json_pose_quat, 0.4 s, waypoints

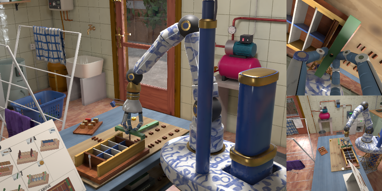R 371 160 112, -5 16 -99, 22 -96 -17, 14, tips 0 -23 146, 7 9 141, -6 9 141. Base. Camera -812 1000 785, 75 -58 -33, -62 -78 -2
{"arm": {"position": [0.371, 0.160, 0.112], "rotation": [0.082, -0.990, -0.111, 0.015], "gripper": 0.014, "thumb": [0.000, -0.023, 0.146], "index": [0.007, 0.009, 0.141], "middle": [-0.006, 0.009, 0.141]}, "base": [0.000, 0.000, 0.000]}

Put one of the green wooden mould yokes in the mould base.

{"arm": {"position": [0.371, 0.160, 0.105], "gripper": 0.000, "thumb": [0.000, -0.004, 0.137], "index": [-0.002, -0.001, 0.135], "middle": [0.002, -0.001, 0.135]}}
